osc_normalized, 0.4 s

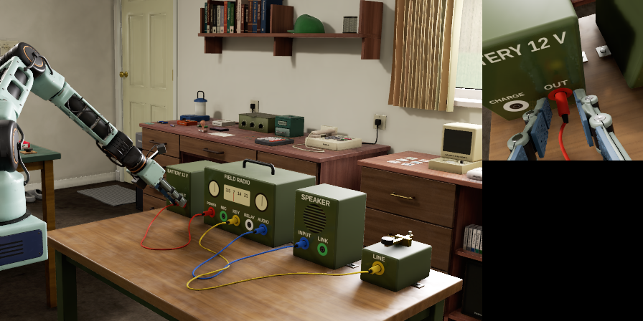R 689 272 62, 73 -1 -68, 0 -100 1, 32. Base. Camera -381 -1200 541, 66 73 -19, 74 -67 2

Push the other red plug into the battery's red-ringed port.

[-0.109, 0.006, 0.121, 0.000, 0.000, 0.000, 0.53, 0.000, 0.000, 0.000]
